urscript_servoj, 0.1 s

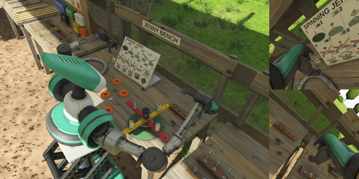R joints 113 75 -74 86 87 -80 5, 561 -442 282, 0 -1 -100, 99 10 0, 27, tips 15 18 125, 15 75 125, 6 44 74, -10 40 66, -22 39 60. L joints 132 68 -120 68 90 -58 18, 620 543 184, 1 0 -100, -95 -30 0, 44, tips 15 -6 124, 15 -88 125, 6 -43 74, -10 -40 66, -21 -40 59. Torso joints 186. Base. Camera -146 -761 1081, 45 59 -67, 79 -61 0
servoj([1.9646, 1.3096, -1.2854, 1.4999, 1.5249, -1.3995, 0.0854]) # right
rq_move(185) # right
set_thumb([0.015, 0.018, 0.125]) # right
set_index([0.015, 0.075, 0.125]) # right
set_middle([0.006, 0.044, 0.074]) # right
set_ring([-0.010, 0.040, 0.066]) # right
set_little([-0.022, 0.039, 0.060]) # right
servoj([2.3072, 1.1851, -2.0888, 1.1868, 1.5679, -1.0044, 0.3158]) # left
rq_move(137) # left
set_thumb([0.015, -0.006, 0.124]) # left
set_index([0.015, -0.088, 0.125]) # left
set_middle([0.006, -0.043, 0.074]) # left
set_ring([-0.010, -0.040, 0.066]) # left
set_little([-0.021, -0.040, 0.059]) # left
set_torso([0.186])
set_base([0.000, 0.000, 0.0000])

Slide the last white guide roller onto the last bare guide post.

servoj([1.9651, 1.3091, -1.2850, 1.4993, 1.5253, -1.4004, 0.0852]) # right
rq_move(184) # right
set_index([0.015, 0.076, 0.126]) # right
set_little([-0.022, 0.040, 0.059]) # right
servoj([2.1743, 1.0726, -2.0761, 0.9397, 1.5969, -0.9301, 0.3362]) # left
set_index([0.015, -0.087, 0.126]) # left
set_little([-0.022, -0.040, 0.059]) # left
set_base([0.000, 0.000, 0.0006])
